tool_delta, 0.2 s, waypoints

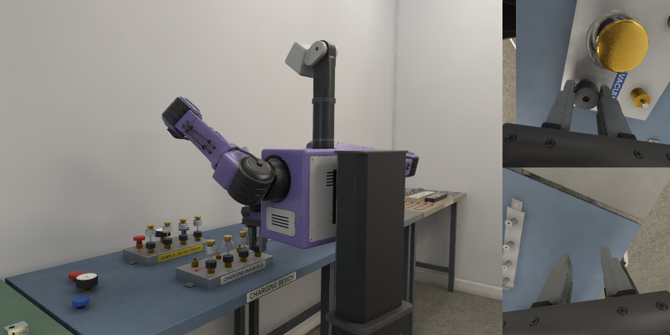R 273 224 1525, 0 100 0, 99 0 -16, 38. L 22 339 1209, 0 100 0, -80 0 60, 31. Base. Camera 405, 0 6 100, 100 0 0

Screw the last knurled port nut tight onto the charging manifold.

R500501500 L499499500500499572469 B500500500
